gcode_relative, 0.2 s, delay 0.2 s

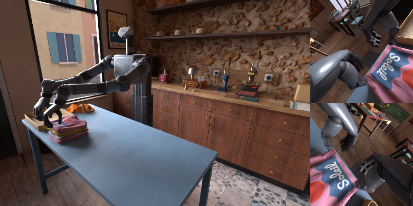R 737 -86 139, -13 2 -99, 94 33 -12, 29, tips 17 24 123, 26 69 125, 6 70 124, -15 69 121. L 737 43 137, -14 0 -99, -92 37 13, 28, tips 17 -25 123, 26 -69 124, 6 -69 124, -15 -69 121. Base. Camera 1082 1071 562, -76 -58 -30, -61 79 2

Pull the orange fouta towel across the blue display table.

T1 G91 G1 X-7.5 Y-2.5 Z20.6 A-0.1 B-1.4 C0.0 S28.8
T2 G91 G1 X-7.5 Y2.5 Z19.6 A0.1 B-1.5 C0.1 S27.6
